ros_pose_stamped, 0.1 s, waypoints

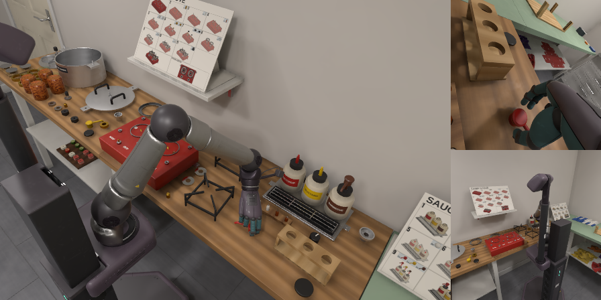R 393 -311 37, 0 0 -100, -73 -68 0, 44, tips 15 18 124, 24 76 126, 6 77 125, -10 40 66, -21 39 59. Base. Camera -203 -621 942, 60 46 -65, 64 -77 5
pose: {position: {x: 0.3931, y: -0.3108, z: 0.0367}, orientation: {x: 0.917, y: -0.400, z: 0.000, w: 0.001}}
gripper: {position: 0.0437}
thumb: {thumb_x: 0.0150, thumb_y: 0.0176, thumb_z: 0.1244}
index: {index_x: 0.0235, index_y: 0.0761, index_z: 0.1256}
middle: {middle_x: 0.0061, middle_y: 0.0765, middle_z: 0.1253}
ring: {ring_x: -0.0098, ring_y: 0.0401, ring_z: 0.0664}
little: {little_x: -0.0209, little_y: 0.0394, little_z: 0.0593}
base: {forward: 0.0000, left: 0.0000, turn_left: 0.000}

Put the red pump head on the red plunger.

pose: {position: {x: 0.3940, y: -0.3125, z: 0.0195}, orientation: {x: 0.917, y: -0.398, z: 0.000, w: -0.002}}
gripper: {position: 0.0425}
thumb: {thumb_x: 0.0150, thumb_y: 0.0200, thumb_z: 0.1244}
index: {index_x: 0.0235, index_y: 0.0731, index_z: 0.1256}
middle: {middle_x: 0.0061, middle_y: 0.0741, middle_z: 0.1253}
ring: {ring_x: -0.0099, ring_y: 0.0402, ring_z: 0.0667}
little: {little_x: -0.0206, little_y: 0.0394, little_z: 0.0584}
base: {forward: 0.0000, left: 0.0003, turn_left: 0.000}
